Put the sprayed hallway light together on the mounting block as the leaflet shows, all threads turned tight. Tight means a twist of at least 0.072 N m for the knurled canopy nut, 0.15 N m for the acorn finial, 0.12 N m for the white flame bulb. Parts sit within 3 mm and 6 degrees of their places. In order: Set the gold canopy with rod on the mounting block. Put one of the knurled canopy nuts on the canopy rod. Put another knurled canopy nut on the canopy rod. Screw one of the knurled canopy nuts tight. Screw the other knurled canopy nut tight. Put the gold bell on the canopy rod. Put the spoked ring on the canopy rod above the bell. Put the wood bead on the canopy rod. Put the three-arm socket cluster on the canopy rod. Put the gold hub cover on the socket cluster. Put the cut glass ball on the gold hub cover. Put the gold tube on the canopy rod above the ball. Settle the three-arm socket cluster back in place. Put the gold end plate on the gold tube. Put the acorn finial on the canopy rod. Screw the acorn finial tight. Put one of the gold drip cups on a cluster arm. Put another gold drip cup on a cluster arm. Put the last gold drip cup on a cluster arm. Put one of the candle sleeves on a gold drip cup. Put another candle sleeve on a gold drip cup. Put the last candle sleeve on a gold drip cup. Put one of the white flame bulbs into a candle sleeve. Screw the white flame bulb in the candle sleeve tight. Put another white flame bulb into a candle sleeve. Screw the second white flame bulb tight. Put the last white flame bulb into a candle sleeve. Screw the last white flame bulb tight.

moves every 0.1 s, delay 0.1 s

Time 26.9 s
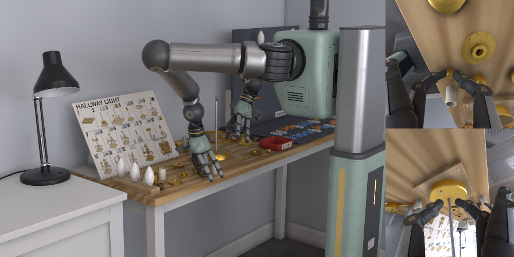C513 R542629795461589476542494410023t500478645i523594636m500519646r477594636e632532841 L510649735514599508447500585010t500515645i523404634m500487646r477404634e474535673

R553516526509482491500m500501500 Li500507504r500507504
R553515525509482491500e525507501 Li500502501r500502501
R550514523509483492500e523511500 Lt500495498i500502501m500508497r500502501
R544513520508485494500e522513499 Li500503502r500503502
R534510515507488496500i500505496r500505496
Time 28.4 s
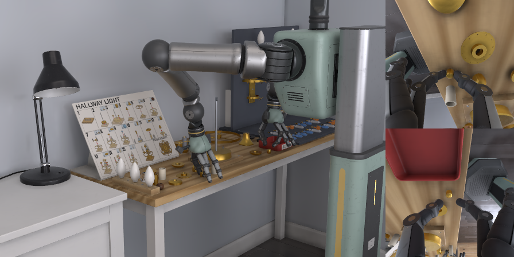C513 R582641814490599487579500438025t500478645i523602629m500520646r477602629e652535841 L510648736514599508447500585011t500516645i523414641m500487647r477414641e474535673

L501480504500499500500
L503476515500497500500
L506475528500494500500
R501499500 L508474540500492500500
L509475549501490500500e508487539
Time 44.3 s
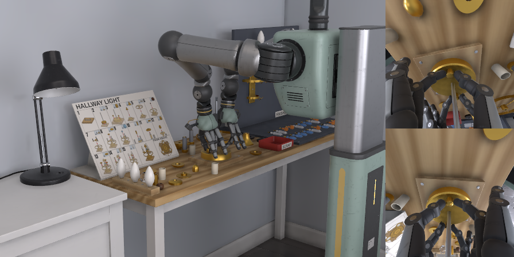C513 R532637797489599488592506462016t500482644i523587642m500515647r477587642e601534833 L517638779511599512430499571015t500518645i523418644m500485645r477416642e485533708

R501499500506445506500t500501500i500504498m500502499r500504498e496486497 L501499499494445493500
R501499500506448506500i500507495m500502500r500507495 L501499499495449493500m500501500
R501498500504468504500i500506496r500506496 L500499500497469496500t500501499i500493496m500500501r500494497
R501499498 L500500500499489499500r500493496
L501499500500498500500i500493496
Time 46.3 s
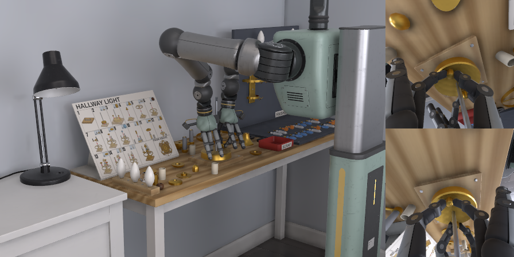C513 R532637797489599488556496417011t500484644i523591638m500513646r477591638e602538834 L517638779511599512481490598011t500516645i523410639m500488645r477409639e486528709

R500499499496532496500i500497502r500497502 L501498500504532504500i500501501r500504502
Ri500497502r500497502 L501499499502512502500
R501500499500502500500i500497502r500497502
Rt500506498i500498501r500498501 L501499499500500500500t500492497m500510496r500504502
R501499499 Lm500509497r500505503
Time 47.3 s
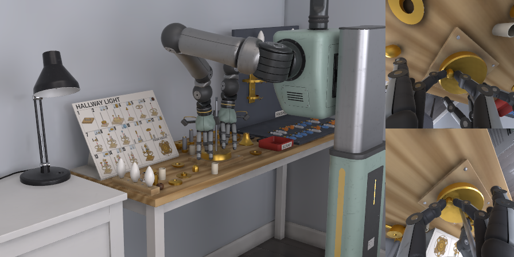C513 R532637797489599488525491403013t500484644i523585642m500514647r477585642e603540834 L517638779511599512516486598013t500517645i523413641m500487646r477418643e487524711

R501500499505456505500t500499500m500501500 L501499499496456494500t500501500r500498499
R500500499506447506500t500499500 L501500499494447493500t500502500m500500499e495516495
R500499500506445506500t500499500m500502500 L501500499494445493500t500502500m500499500
R501498500506445506500e494485496 L501499499494445493500m500499500
R501498500506445507500m500501500 L501499499494445493500
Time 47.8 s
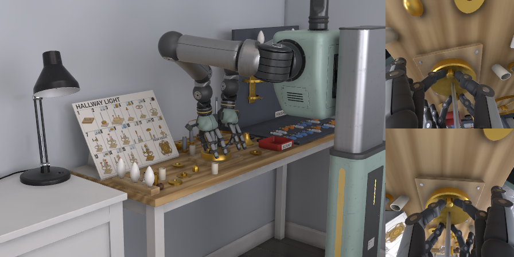C513 R532637797489599488592505462017t500482644i523585642m500516647r477585642e601534833 L517638779511599513430499572017t500519645i523412640m500485646r477416642e485532708

R501499499506445507500 L500499499494445493500i500495497m500498500r500493496
R501500499506449506500i500504497m500501500r500504497 L500500499495449493500i500492495r500490494e497514496
R500499500504468504500 L500499500497468496500i500490493m500498501r500487492
Li500494495r500489492
R501499499500498500500i500504498r500504498 Li500495496r500492494
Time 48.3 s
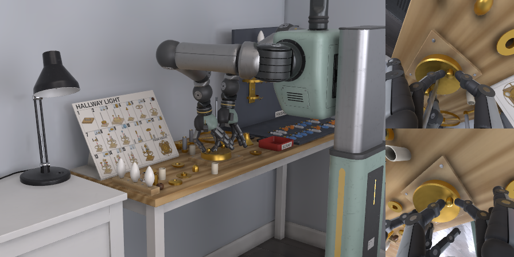C513 R532637797489599488594515530018t500482644i523589640m500517647r477589640e600529832 L517638779511599513401510510019t500520645i523403634m500483647r477403634e484538706

Ri500508494r500508494 L501500499500500500500i500495496r500495496
Rt500499500i500509493r500509493 Lr500497497
Rt500501500i500511491m500498500r500511491 Lt500498500i500498498m500502500r500498498
R501499500500501500500t500499500m500499500 L501499499500501500500t500495500m500505500
Rt500503499i500503498m500494498r500503498 Lt500499500m500501500
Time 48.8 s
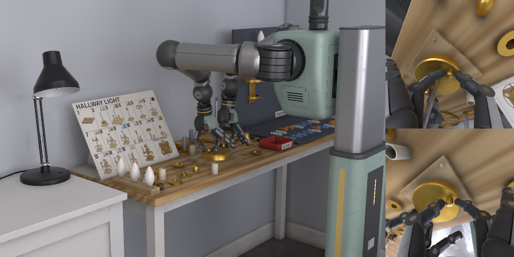C513 R532637797489599487594514530017t500482645i523601630m500516647r477601630e600530832 L517638779511599513401510510016t500518645i523400631m500484647r477400631e484538706

R501499499500502500500t500500501i500501499m500499500r500501499 L501499500500502500500t500496499i500499499m500506498r500499499
R501499499500507499500t500501500 L501499499501507501500t500493497i500501501m500511495r500501501
R501499499498525497500t500502499m500496499e500505501 L500499499503525504500t500490496i500504504m500514494r500505504
R500499499495544495500t500506497i500498502m500490496r500498502 L500499499505544506500i500506505r500507505
R500500499494553494500t500509497i500495504m500487495r500495504 L500499499506552507500i500507505r500507505
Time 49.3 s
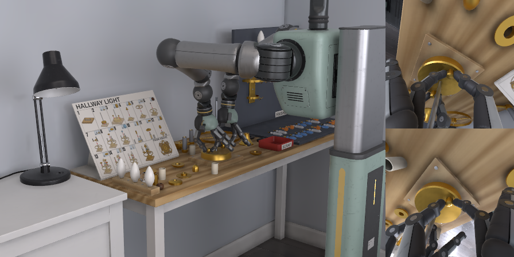C513 R532637797489599488599510495013t500483644i523600632m500513646r477600632e601532832 L517638779511599513411504545011t500516644i523404635m500488646r477405636e484535707

R501500499494555494500i500493505r500493505e502513502 L500499499506554507500i500506505r500507505e504485505
R501499499494555494500i500493505m500488495r500493505 L500499499506555507500i500505503r500507504
R500499499494554494500i500493505m500488495r500493505 L501498499506555508500i500504503r500507504
R500499499494554494500i500493504m500487495r500493504 L501498500506554508500
R500499499494552494500i500493504r500493504 L501499500506551507500i500498499r500506503e507483507
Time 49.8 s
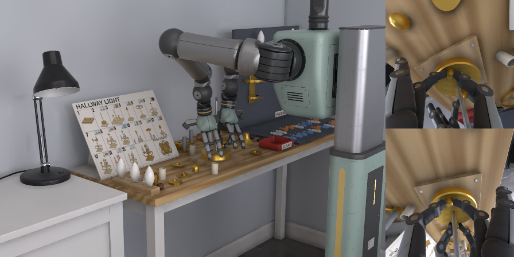C513 R532637797489599488556496417011t500484644i523590639m500513646r477590639e602538834 L517638779511599512481490598011t500516644i523413641m500488645r477414641e486529709

R500499499496532496500 L501499499504532504500
R500499499499512499500i500494503m500486494r500494503 L501498499501513502500m500511496r500505502
R500499499500502500500 Li500499499r500504502
Ri500495503r500495503
Rt500505499i500497501m500489496r500497501 L501499500501499500500t500493497m500508497
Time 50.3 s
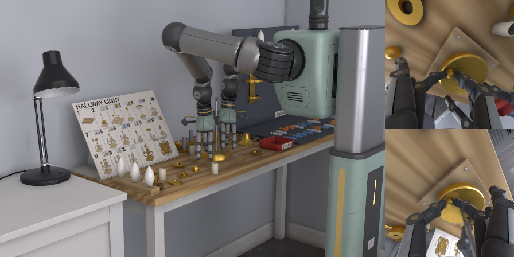C513 R532637797489599488520490402011t500485644i523581644m500513646r477581644e603541834 L517638779511599512521486597011t500516645i523414642m500488645r477421645e488523711

R501499499500498500500t500502500i500501500m500496499r500501500 L501499500501497499500t500498499i500498499m500503499r500499500
R501499499501492501500t500499500i500503498m500501500r500503498 L501498499500492499500t500501500m500499500r500498499
R501500499503474503500e496491499 L501499499497475497500r500499499
R501500499505456505500m500501499 L501499499495456494500t500501500
R501499499506447506500t500499500i500501500r500501500 L501500499495446493500
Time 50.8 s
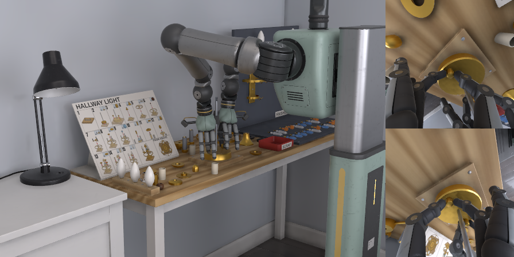C513 R532637797489599488553495415014t500483644i523582643m500515647r477582643e602538834 L517638779511599512485489598015t500518645i523413641m500486646r477421644e487526710

R501500499506445506500t500498500m500501500 L501500499495445493500
R500499499506444507500 L500499499494445492500
R501499500506444507500t500499499e495486496 L500499499494444492500
R501499500507446506500i500502499m500501500r500502499 L501499499494445493500e497514497
R501499500506449506500t500500501i500510493m500502500r500510493 L501499499494449494500
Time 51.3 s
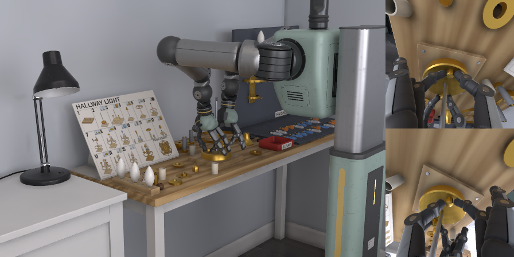C513 R532637797489599488599511501017t500481644i523583643m500516646r477583643e600531832 L517638779511599513408506538015t500518645i523412641m500486645r477421644e484536707

R501499500504467504500t500500501i500510493r500510493 L500499500496468496500
R501500499501488502500i500512492r500512492 L501500500499488498500
Ri500509494m500501500r500509494
Ri500506495r500506495
Rt500501500i500505495m500499500r500505495 Lt500499500i500486489m500498501r500477485
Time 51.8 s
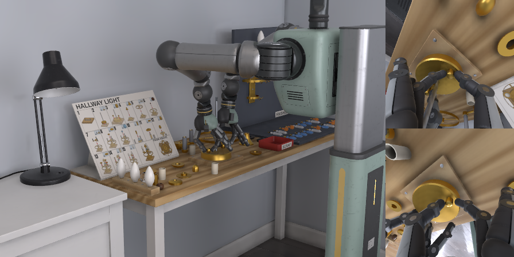C513 R532637797489599488594515531019t500481645i523598633m500518646r477598633e600529832 L517638779511599513401510509015t500518645i523412641m500486645r477421644e483538706

Rt500504500m500495500 L500499499500501500500i500485488m500501500
R501499500500501499500t500503499i500502498m500495498r500502498 Lt500495498i500489491m500506498r500485490
R501499500500502499500t500506498i500498502m500491497r500498502 L501500499500502501500t500491497i500498499m500512496r500502502
R501499499500507499500t500509497i500496504m500488495r500496504 L501500499501507501500t500491497i500504503m500513495r500506505
R501499499498525497500i500494505r500494505 L501499499503525503500i500506505r500506505
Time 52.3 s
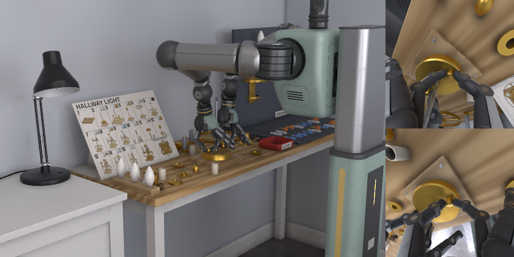C513 R532637797489599488596514526012t500483644i523600631m500513645r477600631e600529832 L517638779511599512401509514011t500516644i523403634m500487645r477404635e484538707

R501499499495544495500t500509497i500494505m500489496r500494505 L500499499505544506500t500492497i500506505r500507505e503487504
R501499499494553495500i500494505m500489496r500494505e504514503 L501499499506553508500i500507505r500506504
R501499499494555494500i500493505r500493505 L501499499506555508500i500504503r500505503
R501499499494555494500i500493504m500488495r500493504 L500499499506555507500r500505503
R501499499494554494500i500493504r500493504 L500499499506554507500r500505503
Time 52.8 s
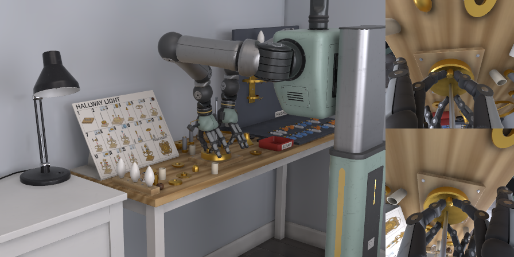C513 R532637797489599488579501438011t500484644i523590639m500513646r477590639e602536833 L517638779511599513452494587010t500516644i523412641m500488645r477412640e485530709

R500499499494556494500i500493504r500493504 L501499499506555508500
R500499499494551494500i500493504r500493504e500510500 L501499499506551507500r500504502e507484507
R501499499496532496500i500493504r500493504 L501499499504532504500
L501498500501513502500
R501499499500502500500 Lr500503501
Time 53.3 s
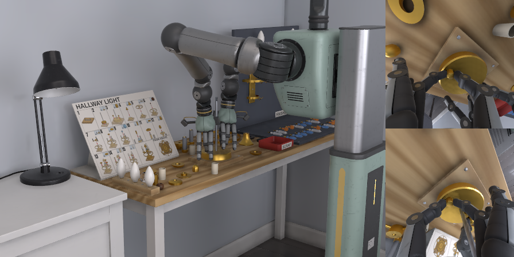C513 R532637797489599488520490403011t500485644i523580644m500513646r477580644e603541834 L517638779511599512521486597011t500516644i523411640m500488645r477418643e488524711

hold
L501499499
Rt500505498m500490496 L501499499501499500500t500493497m500508497r500502501
R501499499500498500500t500502500m500497499 L501499499501498500500t500498499m500503499r500499500
R501499499500493501500t500499500m500501500 L501499499500493499500t500501500m500499500
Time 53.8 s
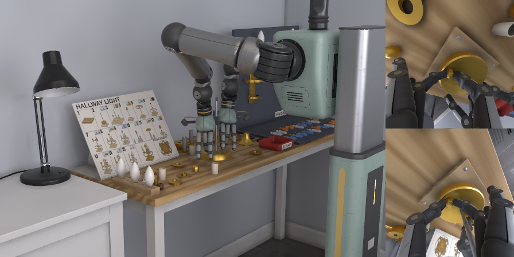C513 R532637797489599488521491403011t500485644i523579645m500513646r477579645e603541834 L517638779511599513520485597011t500517645i523411640m500488645r477420644e488524711

R501499499503475503500 L501499499497474496500
R501500499505456505500t500499500m500501500 L501499499495455494500t500501500
R500500499506447506500t500499500e495486498 L501499499495447493500t500501500m500499500
R500499499506445506500m500501500 L500499499495446493500
R500499499506445506500 L500500499494445493500
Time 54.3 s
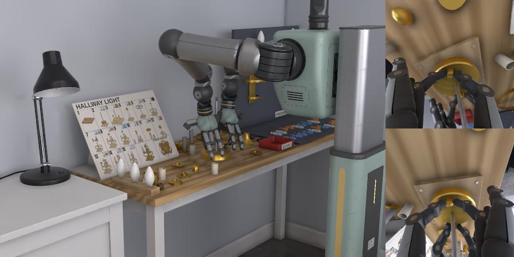C513 R532637797489599488576501435015t500482644i523579645m500515646r477579645e602537833 L517638779511599513455493589015t500518645i523411640m500486645r477419644e486529709

R501500500506445507500 L501500499494445492500e499516499
R501499500506445507500t500500499 L501499500494445492500i500499499r500499499
R501498500506449506500 L501499500495450493500
R501499499504468504500 L500499499497468496500
hold
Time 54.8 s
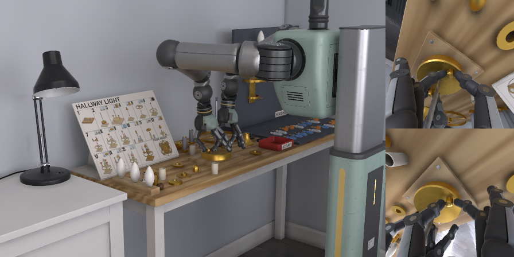C513 R532637797489599488595514529016t500482644i523579645m500516646r477579645e600530832 L517638779511599513401510511016t500519645i523414642m500485645r477419643e483538706

R501499499500498500500
hold
L501499500
Rt500501500 L501499500500500500500
hold
Rt500501501i500523484m500498500r500523484 Lt500497500i500483487m500501501r500479486
R501499499500501500500t500499501m500499500 L501499499500501500500t500498499m500501500r500480486
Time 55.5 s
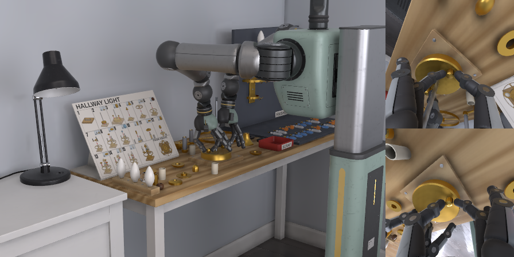C513 R532637797489599487594514531016t500482644i523580644m500516646r477580644e600530832 L517638779511599513401510510016t500519645i523414642m500485645r477417643e483538706

R501499499500502500500t500502499i500516489m500494498r500516489 L501499499500502500500t500495498i500488491m500506498r500488491
R500499499500503500500t500506498i500500501m500490496r500500501 L501500499500503501500t500492497i500500499m500511496r500503502
R500500499499515498500t500508497i500494505m500488495r500494505e499502500 L501499499502515502500t500491497i500506505m500512495r500506505
R500499499496535496500 L501499499504535505500i500506505m500511496r500506505
R501499499494550495500t500507498i500494505m500488496r500494505 L500499499505549507500i500506505r500507504e503485505
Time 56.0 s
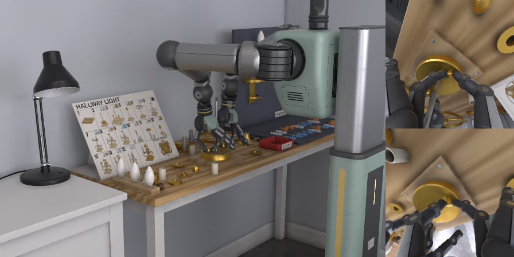C513 R532637797489599488597513521012t500483644i523597634m500512645r477597634e600530832 L517638779511599513402508520011t500516644i523403634m500487645r477404635e484538707

R501499499494555494500i500493504r500493504 L500499499506554507500i500506504r500507504
R501499499494555493500t500507498i500493504m500488495r500493504 L500499499506555507500r500507504
R500499499494555493500i500494504m500487495r500494504e500512501 L500499499506556508500i500503502r500507504e506484507
R500500499494555494500t500508498i500493504r500493504 L501499499506555508500t500491497i500505503m500511496r500507504
R500499500494554494500 L501499499506554507500r500506503
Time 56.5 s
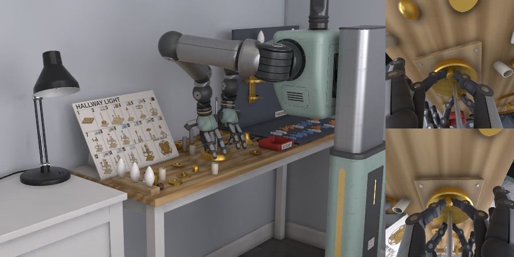C513 R532637796489599488564498423011t500484644i523587641m500512646r477587641e603539834 L517638779511599512472491596011t500516644i523411640m500488645r477416642e486528710

R501499500495543495500 L500499499505543506500r500506503
R501500499498522497500 L501499499503522503500i500503501
Rt500504498i500497501m500489495r500497501 L501499499
Rt500503499m500491496 Li500503501
Rt500502499m500492496 Li500504502m500510497
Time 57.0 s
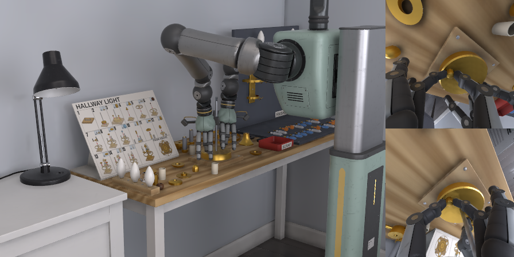C513 R532637797489599488520490402011t500484644i523579645m500513646r477579645e603541834 L517638779511599513521485597011t500516645i523417643m500488645r477422645e487525710

Ri500501500r500501500 Li500505502
Rt500503499m500490496
Rt500506498i500499500m500488495r500499500 L501499500
Rt500507498i500499500m500486494r500499500
Ri500498500r500499500
Rm500486494r500499500
Lm500509497
Rt500505499m500490496 Lt500493498m500507498
R501499500500498501500t500502500m500496499r500501500 L502499500500498500500t500498499m500502499
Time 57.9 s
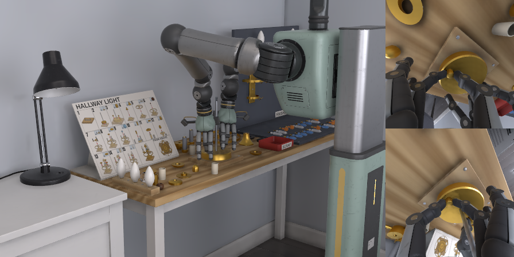C513 R532637796489599488520490403011t500484644i523577645m500512646r477577645e603541834 L517638779511599513520485597011t500516645i523422645m500488645r477422645e487525711

R501499500501493501500t500499500m500501500 L502499499499493499500t500501500m500499500
R501499500503475503500e496492498 L502499499497475496500e498506499
R501499499505456505500m500500499 L501499499496456494500t500501500
R500499499506446506500t500499500m500500499 L500499499495446493500t500501500m500500499
R500500499506445506500t500498500i500502499m500502500r500501499 L500499499494445493500t500502500m500499500
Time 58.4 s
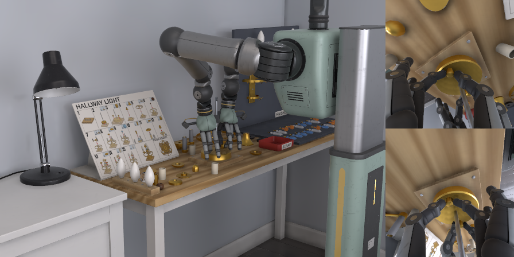C513 R533637797489599488570499428015t500482644i523578645m500514646r477579645e602537833 L517638779511599513464492593015t500518645i523422645m500486645r477422645e485529709

R500499499506445506500m500502500e496486498 L500499499494445493500t500502500e497515497
R501499500506445507500 L501500499494445493500m500499500
R501499500506445507500i500505498m500502500r500505498 L501500499494445493500
R501499500506449506500i500514493r500514493e495486496 L501499500495449493500i500489494m500498501r500489494
R500499500504468504500i500514492m500502500r500516490 L500499500497468496500i500483491m500498501r500484491
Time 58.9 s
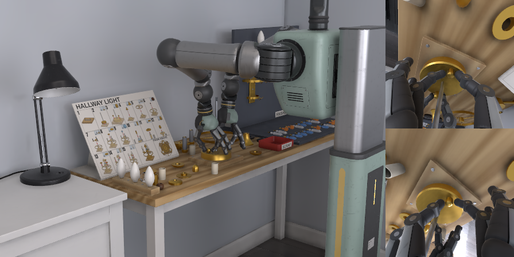C513 R532637797489599488598513512018t500481644i523582643m500517646r477583643e601532832 L517638779511599513404507528018t500520645i523422645m500484645r477422645e484536707

Ri500513491r500513491 Li500484491r500484491
R501499499500498500500i500511492r500509493 Li500490493r500490493
R501499499r500507494 L501499499500500500500i500493494m500499500r500492494
Ri500505496 L501499499
Rt500501500i500502498m500499500r500503497 Lt500498500i500494495m500501500r500493495
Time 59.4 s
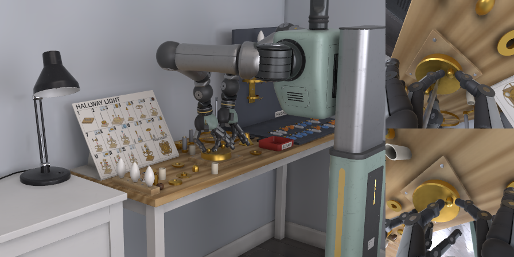C513 R532637797489599488594514531020t500481644i523601631m500518646r477601631e600529832 L517638779511599513401510509020t500520645i523402632m500482646r477402633e483539706

R501499499500501500500t500504500m500496500 Lt500497500m500502500
L501500499500501500500t500496499i500498499m500505499r500499499
R501500499500502500500t500501500m500499500 L501499499500503500500t500499500i500498499m500501500r500500499
R501500499499507499500t500502499i500499501m500497499r500499501 L501499499501507501500m500502501
R501499499497525497500t500505498i500495504m500492497r500497503 L501499500503525503500t500496499i500501501m500503499r500498498e502492503
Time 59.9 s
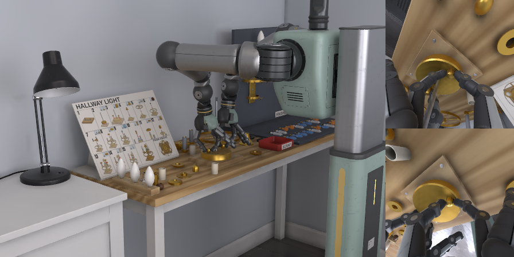C513 R532637797489599488595514528015t500483645i523602629m500515646r477602629e600529832 L517638779511599513401509513015t500518645i523397629m500485646r477401632e483538706

R501499500495544495500t500508497i500494505m500488495r500494505 L501499499505544506500t500493497i500504503m500509496r500499500
R501499499494554494500i500494505r500494505 L501500499505553507500t500490496i500507506m500513494r500503502
R501499499494554494500t500509497i500494505m500489496r500494505e501512502 L501499499505554507500i500506505m500511495r500506504e505484507
R501499499494555493500i500493505r500494505 L501499499506556508500t500490497i500506505m500511496r500506505
R501499499494555493500i500493504r500493505 L501499499507555508500i500506505r500507504
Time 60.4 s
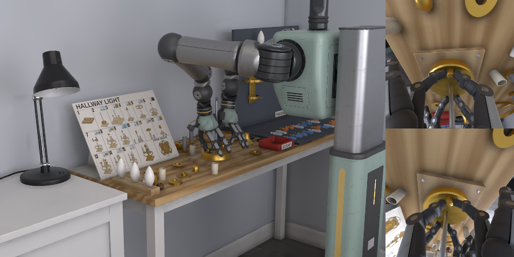C513 R532637797489599488578501438011t500485644i523593637m500513646r477595636e602536833 L517638779511599512453494588011t500516644i523404635m500488645r477406636e485530709

R501499499494555494500i500493504m500488495r500493504 L501498499506554507500t500491497i500506504r500507504
R501499499494551494500i500493504r500493504 L501498499505551507500i500505503r500504503e507485507
R501499499496532496500i500493504r500493504 L501499500504532504500i500504502
R501499499499511499500i500493504r500493504 L501499500502511501500i500505503
Ri500493503m500487495r500493504 Li500506504
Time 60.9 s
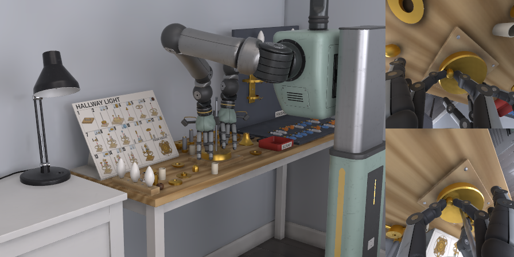C513 R532637797489599488521490403011t500485644i523583642m500513646r477585642e603542834 L517638779511599512520485597011t500516645i523412640m500488645r477412641e487525711

R501499499500500500500
Rt500505498i500498501m500490496r500498501 Lt500493497i500503501m500508497
R501499499500498500500t500502500i500502499m500497499r500501499 L501498499500498500500t500498499i500499499m500503499
R501499499501493501500t500499500i500503499m500500499r500503498 L501498499499492499500t500501500i500496498m500500501
R501499499503475503500m500501500e496491499 L501499499497474497500m500499500
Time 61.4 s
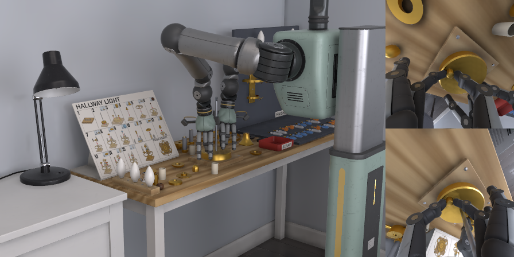C513 R532637797489599488524491403013t500484644i523580644m500514646r477581644e603541834 L517638779511599512516486598013t500517645i523415642m500487646r477411640e487525711

R501499499505456505500t500499500r500502499 L501499500496456494500t500501500
R501499499506446506500t500499500m500501500 L501500499495446493500t500501500m500500499
R501500499506444506500 L501500499494445493500t500502500i500499499m500500499
R500499499506445507500e496486498 L500499499494446493500i500498498e497515496
R501499500506445507500 L500499499494444493500i500499499
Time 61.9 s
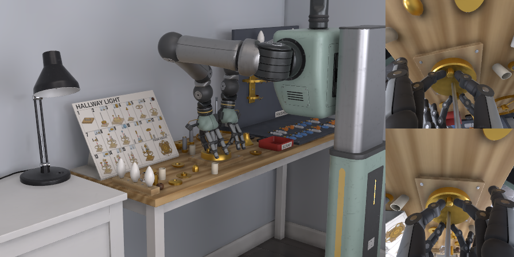C513 R532637797489599488592506462016t500482644i523581644m500516646r477583643e601534833 L517638779511599513430499571016t500519645i523413641m500485645r477411640e485533708

R501499500506446506500t500501499 L501499499494445493500i500501500
R501499499506449506500 L501499499495449493500i500498498r500497498e497513497
R501499499504468504500 L500500499497468496500i500493495m500499501r500494495
R501499499502489501500 Li500491494m500498501r500494495
R501500500500498500500 Li500491494r500492494
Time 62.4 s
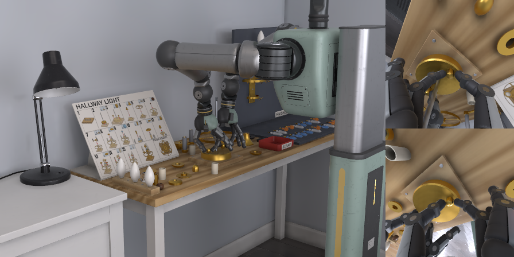C513 R532637797489599488594514531016t500483644i523581644m500516646r477583643e600529832 L517638779511599513401509510017t500519645i523407637m500484646r477409638e484538707

L501499500500500500500i500494496r500491493
Lr500493494
R501499499t500498501i500522485m500499500r500520486 Lt500498500i500495496m500500501r500493494
Rt500499501i500521486m500498500r500520487
R501499499500501500500t500503500i500514491m500493498r500512491 L501499499500501500500t500496499i500498498m500504499r500498498
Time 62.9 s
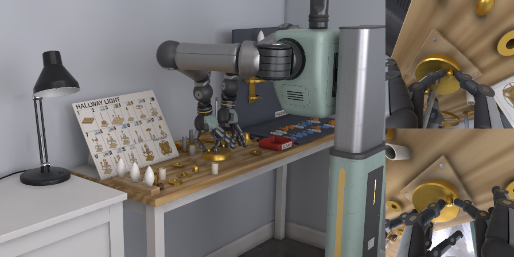C513 R532637797489599487594514531016t500482644i523597634m500515646r477597634e600529832 L517638779511599513401509510017t500518645i523399631m500483647r477398630e484538707

R501499500500503500500t500507498i500497502m500488496r500496503 L501499499500503500500t500493497i500502501m500511496r500503502
R501499499500507499500t500509497m500487495r500493505 L501499499501507501500t500490496i500505504m500514494r500506505
R500499499498525497500t500509497i500493505m500488495r500495503 L501499499503525503500i500506505r500506505
R500499499495544495500i500497502r500499501 L501499499505544506500t500491497i500505504m500511496r500506505
R501499499494553495500m500488495r500501500 L501499499506553507500i500504503r500506505e504484505
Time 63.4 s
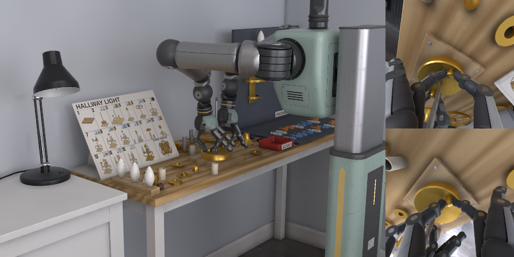C513 R532637797489599488599510494011t500484644i523588641m500512646r477588640e601532832 L517638779511599513411504545011t500516644i523407637m500488645r477405635e484536707

R501499499494554494500i500501499r500501499e503511503 L501499499506554507500r500507505
R500499499494554494500 L501499499506554507500m500510496r500506504
R500500499494555494500r500498501 L501499500506555508500
R501499499494556494500m500487494r500496503 L501499500506555508500i500501501r500504502
R501499499494552494500 L501498500506552507500
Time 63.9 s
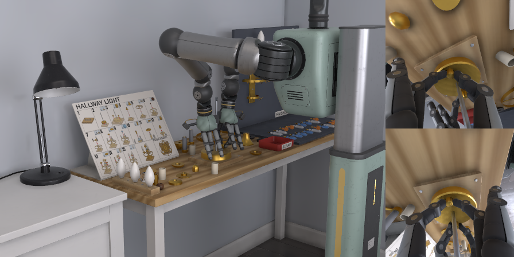C513 R532637796488599488547495412011t500484644i523584643m500512646r477588641e603540834 L517638779511599512492488599011t500516644i523410640m500488645r477413641e487527710

R500499499496531496500 L501498500504532504500r500504502
R501499499499511498500m500487495r500502499 Lr500504502
R501499499500502500500 L501499499r500505502
L501499499500500500500
Lr500504502
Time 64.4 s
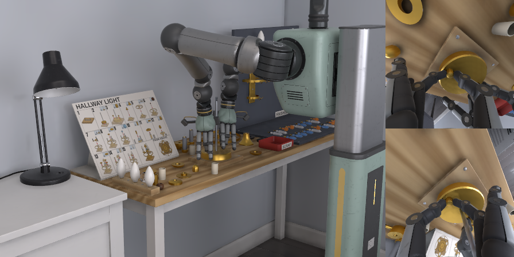C513 R532637797489599488520490402011t500484644i523584643m500513646r477587641e603542834 L517638779511599513520485597011t500516644i523411640m500487645r477419644e487524711

Rt500506498m500488495
Rt500504499i500504498m500491497 Lt500493497m500508497
R501499499500498500500t500502500i500501499m500497499r500501500 L501499499500498500500t500498499m500503499r500499500
R501499499501493501500t500499500i500499500m500501500 L501499499500492499500t500501500m500499500r500498499
R501499499503474503500e497491498 L501499499498474497500r500499499
